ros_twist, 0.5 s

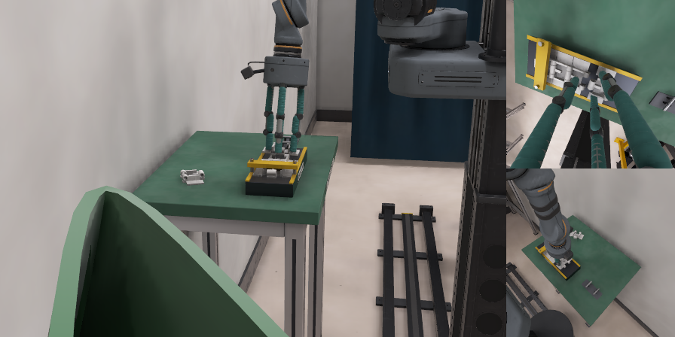R 392 115 62, 5 20 -98, 88 -48 -6, 49. Camera 174 1561 490, 18 -93 -31, -98 -19 -1

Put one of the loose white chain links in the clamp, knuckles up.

twist: {linear: {x: -0.002, y: 0.002, z: -0.011}, angular: {x: -0.01, y: 0.01, z: -0.02}}
gripper: {position: 0.044}
